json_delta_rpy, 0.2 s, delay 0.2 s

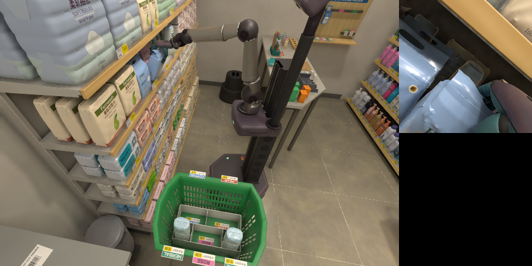R 633 -199 1219, 44 -8 -90, 88 -15 44, 54, tips 16 11 125, 21 81 125, 4 79 125, -13 81 122, -29 79 109. Base. Camera 381 964 1702, -1 -72 -69, -100 0 2

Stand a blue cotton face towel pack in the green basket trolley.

{"arm": {"position": {"x": -35.4, "y": 7.0, "z": 8.4}, "rotation": {"roll": 0.3, "pitch": 1.8, "yaw": 0.0}, "grip": 0.44, "thumb": {"thumb_x": 0.1, "thumb_y": -1.3, "thumb_z": 0.1}}}
